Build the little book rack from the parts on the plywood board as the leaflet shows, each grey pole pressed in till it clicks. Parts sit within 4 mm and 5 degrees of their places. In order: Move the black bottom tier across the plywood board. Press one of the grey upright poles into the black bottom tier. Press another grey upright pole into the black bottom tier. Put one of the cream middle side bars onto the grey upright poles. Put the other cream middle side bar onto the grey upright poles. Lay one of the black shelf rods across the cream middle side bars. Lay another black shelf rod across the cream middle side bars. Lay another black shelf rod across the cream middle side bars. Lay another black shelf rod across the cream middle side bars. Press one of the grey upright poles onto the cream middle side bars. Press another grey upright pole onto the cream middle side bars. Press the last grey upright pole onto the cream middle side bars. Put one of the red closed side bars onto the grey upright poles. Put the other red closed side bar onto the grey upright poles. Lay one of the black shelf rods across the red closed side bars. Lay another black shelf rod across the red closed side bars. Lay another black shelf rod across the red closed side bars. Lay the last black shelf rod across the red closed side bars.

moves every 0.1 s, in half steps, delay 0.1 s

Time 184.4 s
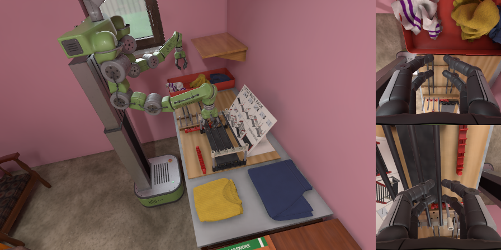C541 R509683457500600500401500488015t518485647i518515647m482515647r482485646e432633457 L461662636500600500598500518018t518517647i518483646m482483646r482517646e410619582

R490448578506540500500
R488462578508540500500
R487472575508540500500
R483486574506538500500
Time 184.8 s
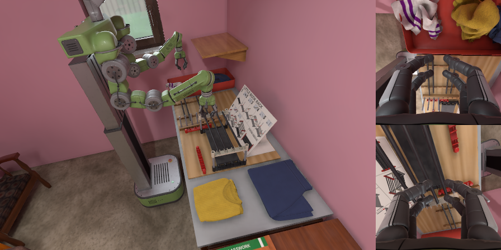C541 R507673471501600503401500512022t518481647i518519647m482519647r482481646e433630461 L461663636500600500598500518018t518517647i518483646m482483646r482517646e410619582

R481496574507538498500
R477508573507540498500
R475516572507540498500
R473528571507540496500
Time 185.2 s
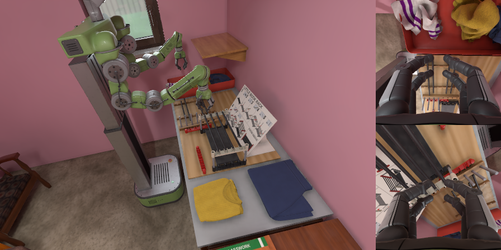C541 R504670487503600507408500539023t518481647i518519647m482519647r482481646e431634465 L461663636500600500598500518018t518517647i518483646m482483646r482517646e410619582

R472538569507540496500
R468552570507540496500
R466558567505538495500
R466562561505534495500
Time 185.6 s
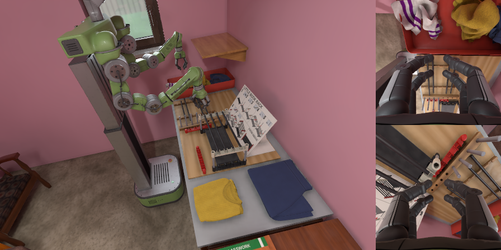C541 R498679504509599509425500567023t518481647i518519647m482519647r482481646e426643468 L461663636500600500598500518018t518517647i518483646m482483646r482517646e410619582

R468558553505532495500
R474550540505526497500
R482534528503518497500
R490518514502510499500
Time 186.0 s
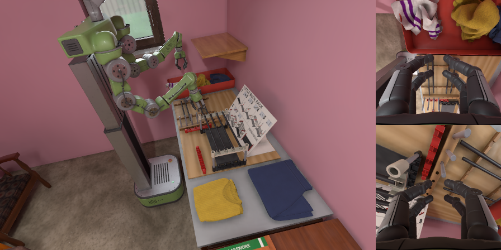C541 R492691516514599509442500582023t518481647i518519647m482520647r482481646e421649470 L461663636500600500598500518018t518517647i518483646m482483646r482517646e410619582

hold
hold
hold
hold
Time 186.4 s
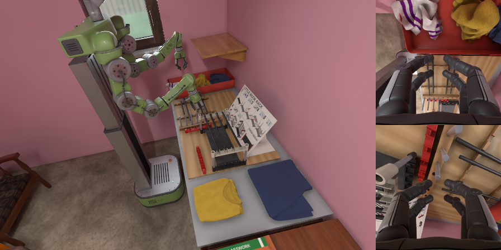C541 R491693518515598510446500584023t518481647i518519647m482520647r482481646e420650470 L461663636500600500598500518018t518517647i518483646m482483646r482517646e410619582

R499520498
R497544497
R497566495
R499578498
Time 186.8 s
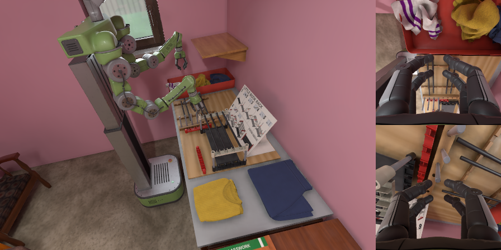C541 R491698518515598510446500584023t518481647i518519647m482520647r482481646e419651469 L461663636500600500598500518018t518517647i518483646m482483646r482517646e410619582

R499580498
R499572498
R499556498
R499538498
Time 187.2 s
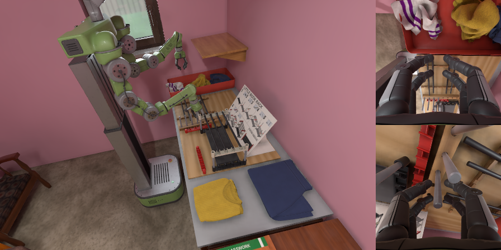C541 R491714518514599509446500584023t518481647i518519647m482520647r482481646e418654469 L461663636500600500598500518018t518517647i518483646m482483646r482517646e410619582

R497520497
hold
hold
hold
